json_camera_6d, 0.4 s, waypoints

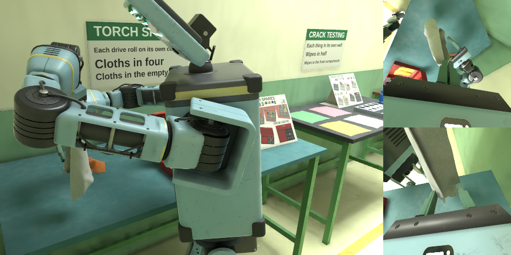R -427 103 1086, 44 80 -40, -80 16 -57, 50. L -392 -44 971, -21 73 65, -86 -46 23, 2. Base. Camera 665, 4 -95 -32
{"right": {"position": [-0.427, 0.103, 1.086], "rotation": [0.398, -0.575, -0.715, -0.803, 0.158, -0.575], "gripper": 0.050}, "left": {"position": [-0.392, -0.044, 0.971], "rotation": [-0.466, 0.507, -0.725, -0.859, -0.457, 0.232], "gripper": 0.002}, "base": [0.000, 0.000, 0.000]}

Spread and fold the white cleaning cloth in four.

{"right": {"position": [-0.419, 0.116, 1.091], "rotation": [0.429, -0.581, -0.692, -0.765, 0.173, -0.620], "gripper": 0.050}, "left": {"position": [-0.392, -0.044, 0.971], "rotation": [-0.466, 0.507, -0.725, -0.858, -0.458, 0.232], "gripper": 0.000}, "base": [0.000, 0.000, 0.000]}
